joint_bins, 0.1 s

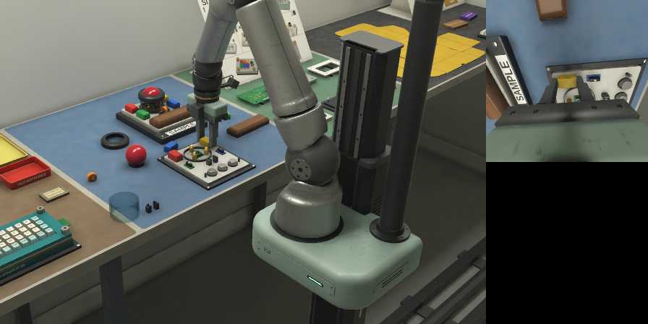R joints 77 24 -27 121 18 39 64, -34 -419 29, 0 0 -100, 0 100 0, 37. Torso joints 447. Base. Camera 1028 763 883, -62 -61 -50, -71 70 3

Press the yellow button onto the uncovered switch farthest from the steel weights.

128 128 128 128 128 128 128 114 128 128 128 128
